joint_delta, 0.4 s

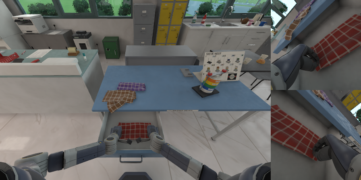R joints 71 26 -125 87 -20 -51 71, 425 -105 699, 9 0 -100, 100 0 9, 0, tips 15 43 122, 21 54 124, 4 57 124, -12 57 122, -28 59 109. L joints 58 40 -130 88 -15 -54 90, 419 120 699, 9 0 -100, -100 0 -9, 0, tips 16 -42 122, 21 -55 124, 4 -56 125, -13 -56 122, -27 -59 110. Torso joints 613. Base. Head 0 44. Camera 115 0 1478, 72 0 -70, 0 -100 0

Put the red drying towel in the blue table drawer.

R498492499473486519513500t500503499i500498499m500499499r500495500l500496500 L498488498475486515510500t500503502i500499501m499501500r500504500l500505500 B500500500
